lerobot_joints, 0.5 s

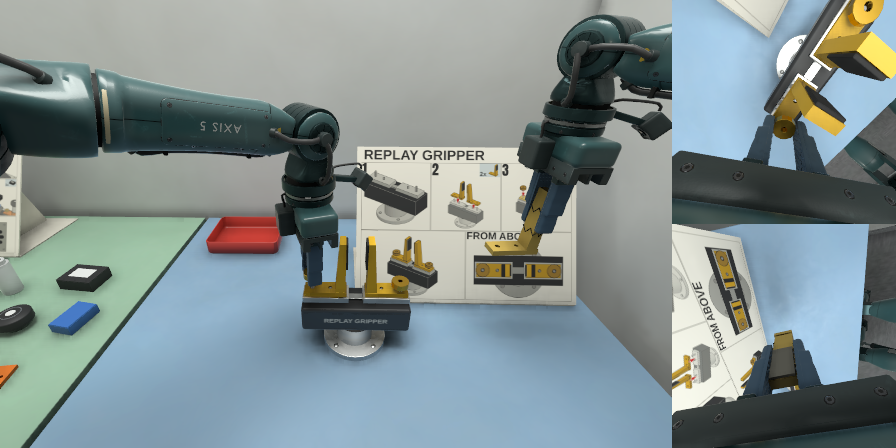R joints 127 41 -118 77 -63 94 -62, 520 -278 1006, 1 1 -100, -100 -5 -1, 23. L joints 119 11 -119 76 -57 78 163, 512 42 918, 1 1 -100, -95 -32 -1, 24. Torso joints 264. Base. Head 1 29. Camera 120 1 1218, 87 1 -49, 1 -100 0
{"right_j1.pos": 127.2, "right_j2.pos": 40.5, "right_j3.pos": -117.7, "right_j4.pos": 76.9, "right_j5.pos": -62.6, "right_j6.pos": 94.0, "right_j7.pos": -62.0, "right_grip.pos": 21, "left_j1.pos": 119.2, "left_j2.pos": 10.6, "left_j3.pos": -118.9, "left_j4.pos": 76.0, "left_j5.pos": -56.5, "left_j6.pos": 77.7, "left_j7.pos": 163.1, "left_grip.pos": 22, "t1.pos": 263.8, "forward.pos": 0.0, "left.pos": 0.0, "turn_left.pos": 0.0, "pan.pos": 0.6, "tilt.pos": 29.1}

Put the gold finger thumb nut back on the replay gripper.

{"right_j1.pos": 127.2, "right_j2.pos": 40.6, "right_j3.pos": -117.7, "right_j4.pos": 76.9, "right_j5.pos": -62.6, "right_j6.pos": 94.1, "right_j7.pos": -62.0, "right_grip.pos": 9, "left_j1.pos": 118.9, "left_j2.pos": 10.7, "left_j3.pos": -119.3, "left_j4.pos": 76.4, "left_j5.pos": -56.8, "left_j6.pos": 77.0, "left_j7.pos": 163.7, "left_grip.pos": 17, "t1.pos": 263.8, "forward.pos": -0.2, "left.pos": 0.1, "turn_left.pos": 0.0, "pan.pos": 0.6, "tilt.pos": 29.1}
